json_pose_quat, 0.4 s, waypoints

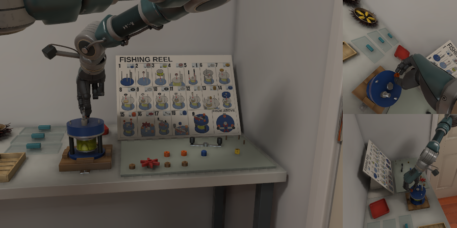R 539 -213 136, 0 0 -100, 97 23 0, 13, tips 15 33 124, 24 61 125, 6 61 125, -10 41 64, -21 39 58. Base. Camera -369 -321 361, 96 -14 -26, -14 -99 1
{"arm": {"position": [0.539, -0.213, 0.136], "rotation": [0.001, -0.620, -0.784, 0.001], "gripper": 0.013, "thumb": [0.015, 0.033, 0.124], "index": [0.024, 0.061, 0.125], "middle": [0.006, 0.061, 0.125], "ring": [-0.010, 0.041, 0.064], "little": [-0.021, 0.039, 0.058]}, "base": [0.000, 0.000, 0.000]}

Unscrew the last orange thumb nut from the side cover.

{"arm": {"position": [0.540, -0.212, 0.137], "rotation": [0.001, -0.621, -0.784, 0.002], "gripper": 0.014, "thumb": [0.015, 0.032, 0.125], "index": [0.024, 0.061, 0.126], "ring": [-0.010, 0.041, 0.065], "little": [-0.022, 0.039, 0.059]}}
